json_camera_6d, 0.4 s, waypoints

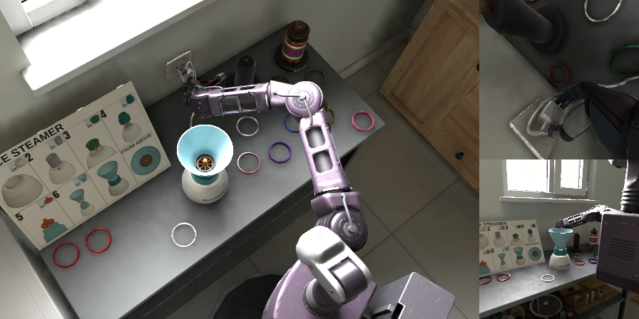R -153 -237 1391, -53 -73 44, 19 41 89, 34, tips 11 13 105, 20 61 106, 6 60 106, -8 37 47, -18 35 43. Base. Camera 1306, 7 -40 -91
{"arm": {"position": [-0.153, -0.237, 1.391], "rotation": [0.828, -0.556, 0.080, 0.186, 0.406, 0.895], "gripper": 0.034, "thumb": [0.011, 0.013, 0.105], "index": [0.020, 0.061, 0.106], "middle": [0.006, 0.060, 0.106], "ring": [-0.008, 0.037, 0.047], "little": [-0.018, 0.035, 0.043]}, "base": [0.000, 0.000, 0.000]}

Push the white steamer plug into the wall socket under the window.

{"arm": {"position": [-0.154, -0.237, 1.393], "rotation": [0.845, -0.523, 0.109, 0.146, 0.422, 0.895], "gripper": 0.020, "thumb": [0.015, 0.051, 0.092], "index": [0.018, 0.041, 0.100], "middle": [0.005, 0.041, 0.099], "ring": [-0.008, 0.037, 0.047], "little": [-0.018, 0.036, 0.043]}, "base": [0.000, 0.000, 0.000]}
